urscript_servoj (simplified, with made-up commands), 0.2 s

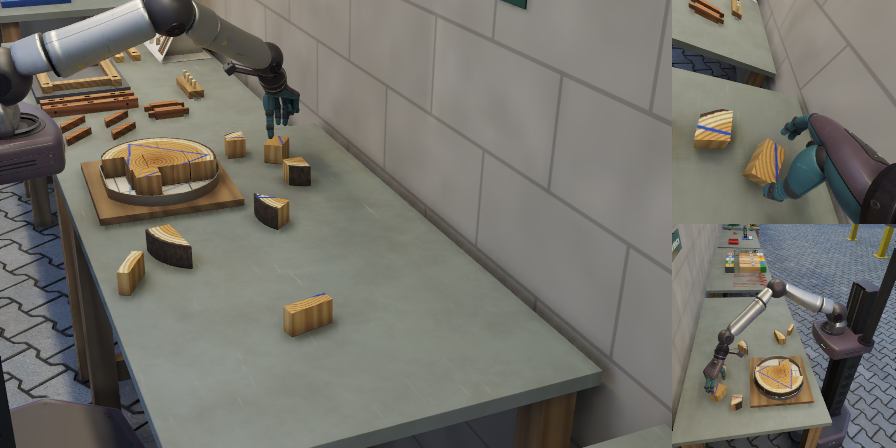R joints 20 71 43 64 -20 28 -41, 723 105 88, 1 1 -100, 71 71 1, 79, tips 15 -1 124, 24 94 126, 6 94 125, -10 40 66, -21 39 60. Torso joints 770. Base. Camera -326 -1856 892, 48 76 -44, 85 -53 1
servoj([0.3538, 1.2310, 0.7526, 1.1234, -0.3509, 0.4965, -0.7115])
rq_move(44)
set_thumb([0.015, -0.001, 0.124])
set_index([0.024, 0.094, 0.126])
set_middle([0.006, 0.094, 0.125])
set_ring([-0.010, 0.040, 0.066])
set_little([-0.021, 0.039, 0.060])
set_torso([0.770])
set_base([0.000, 0.000, 0.0000])

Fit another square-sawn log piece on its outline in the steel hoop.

servoj([0.3465, 1.2703, 0.7464, 1.1069, -0.3567, 0.4763, -0.7257])
rq_move(48)
set_thumb([0.015, 0.002, 0.124])
set_index([0.024, 0.092, 0.126])
set_middle([0.006, 0.091, 0.125])
set_ring([-0.010, 0.041, 0.066])
set_little([-0.021, 0.039, 0.059])
set_base([0.000, 0.000, 0.0001])
